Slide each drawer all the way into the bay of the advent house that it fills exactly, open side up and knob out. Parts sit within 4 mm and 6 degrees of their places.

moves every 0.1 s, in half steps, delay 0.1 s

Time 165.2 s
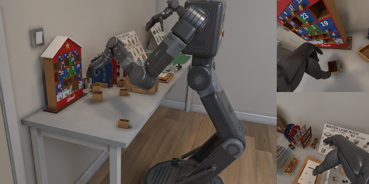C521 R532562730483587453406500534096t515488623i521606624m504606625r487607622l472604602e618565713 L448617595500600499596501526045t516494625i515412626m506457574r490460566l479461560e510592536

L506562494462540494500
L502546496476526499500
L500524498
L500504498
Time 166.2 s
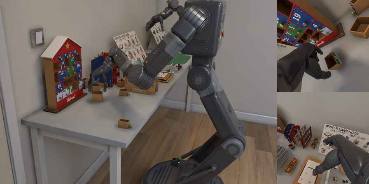C521 R532562730483587453406500534096t515488623i521606624m504606625r487607622l472604602e618565713 L449629593500597474600500501044t515494625i515412626m506457574r490460566l479461560e508591534

L500524498t500496500
L500522498500502500500t500497500i500503500
L500518498t500497500i500503500
L500512498t500497500i500503500e498498498
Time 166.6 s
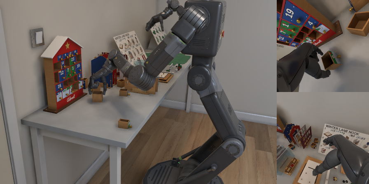C521 R532562730483587453406500534096t515488623i521606624m504606625r487607622l472604602e618565713 L449634593500597474600500500038t515489625i515416626m506457574r490460566l479461560e509592535

Lt500497500i500504500
Lt500497500i500504500
Lt500497500i500504500
Lt500496500i500506500
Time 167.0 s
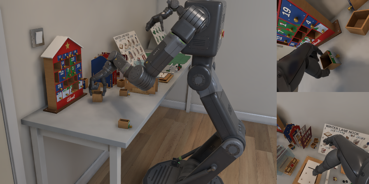C521 R532562730483587453406500534096t515488623i521606624m504606625r487607622l472604602e618565713 L449635593500597474600500500032t515486625i515421626m506457574r490460566l479461560e509591534

Lt500501500i500501500
L500496496500502500500t501495499i501506499m500500499r500500499l500500499
L500488494500516500500t501489498i501511498m500500497r500500497l500500497
L502478492500532500500t501485498i502514498l501500497
L505482486500554500500m500500497r500500497
